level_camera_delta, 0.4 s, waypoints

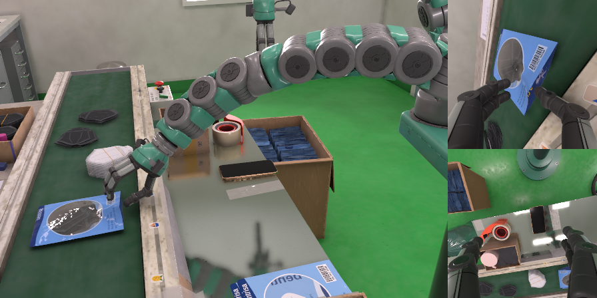R 98 311 1178, 0 100 0, 6 0 -100, 126, tips 0 -75 146, 12 74 147, -12 74 147. L -260 555 855, -68 68 -30, 55 73 40, 38, tips 0 28 145, 12 -27 146, -12 -27 147. Camera 604, -1 45 89, 100 3 0

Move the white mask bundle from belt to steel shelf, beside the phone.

R500500500 L524477505500500499501t500501501m500499500
